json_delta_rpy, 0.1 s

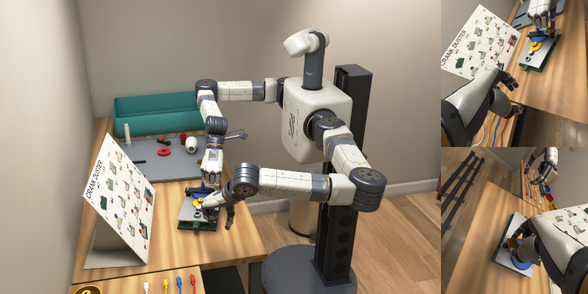R 445 139 84, 0 0 -100, 33 94 0, 10, tips 14 29 124, 15 65 125, 7 43 67, -10 40 59, -21 39 54. L 489 411 133, 0 0 -100, -64 77 -1, 40, tips 15 -20 124, 23 -75 125, 6 -75 125, -10 -41 65, -22 -39 59. Base. Camera 677 1453 926, -16 -88 -45, -98 20 -2

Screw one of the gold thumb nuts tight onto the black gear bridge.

{"right": {"rotation": {"roll": 0.1, "pitch": 0.1, "yaw": -10.1}, "grip": 0.00, "little": {"little_x": -0.2, "little_y": 0.5, "little_z": -1.1}}}
